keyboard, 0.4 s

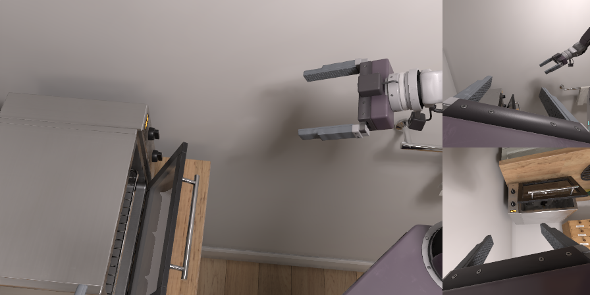R 182 668 536, -84 50 21, -14 18 -97, 110. L -95 596 149, 18 7 98, 94 28 -20, 110. Camera 1983, 3 84 55, 100 -3 0

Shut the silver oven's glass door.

R> f29 L> f30
